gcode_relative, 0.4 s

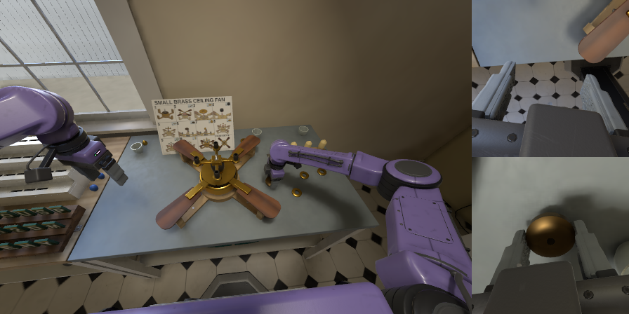R 531 -214 37, 0 0 -100, 100 2 0, 54. L 411 330 311, 0 0 -100, -25 -97 0, 79. Base. Camera 129 -7 677, 66 -6 -75, -9 -100 0

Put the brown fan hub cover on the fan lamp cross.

T1 G91 G1 X5.4 Y47.8 Z87.1 A0.0 B0.0 C0.0 S44.0
